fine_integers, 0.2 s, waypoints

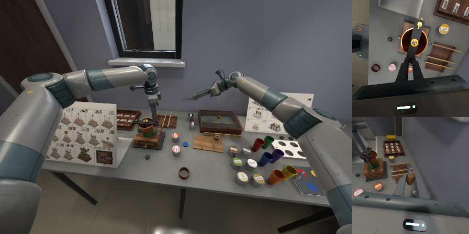R 854 -52 270, 32 75 -57, 92 -39 0, 27. L 671 187 210, 0 1 -100, 93 37 0, 13. Base. Camera 144 9 640, 78 8 -62, 10 -100 0
85406,-5164,26994,-20051,-13353,-10456,2691,67132,18696,20973,-17550,-26016,-87,1300,0,0,0

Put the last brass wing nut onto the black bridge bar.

85411,-5172,27015,-20040,-13346,-10467,19,67166,18592,19869,-17551,-26018,-88,98,4,-9,1
